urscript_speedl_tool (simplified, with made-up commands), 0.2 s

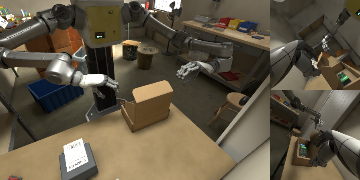R -111 418 489, 43 90 9, 90 -44 9, 56, tips 13 15 134, 25 87 135, 7 87 135, -11 87 132. L 250 365 549, -69 67 -27, 62 74 24, 55, tips 13 -15 134, 25 -87 135, 6 -86 135, -12 -88 131. Base. Camera 618, 2 63 78, 100 -3 0

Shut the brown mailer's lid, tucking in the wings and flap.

right: speedl(in_tool([-0.073, -0.003, -0.066, -0.22, 0.23, -0.63]), a=5)
right: rq_move(117)
right: set_thumb([0.000, 0.000, 0.000])
right: set_index([0.000, 0.000, 0.000])
right: set_middle([0.000, 0.000, 0.000])
right: set_ring([0.000, 0.000, 0.000])
left: speedl(in_tool([0.000, 0.000, 0.000, 0.00, 0.00, 0.00]), a=5)
left: rq_move(119)
left: set_thumb([0.000, 0.000, 0.000])
left: set_index([0.000, 0.000, 0.000])
left: set_middle([0.000, 0.000, 0.000])
left: set_ring([0.000, 0.000, 0.000])
set_base([0.000, 0.000, 0.00])
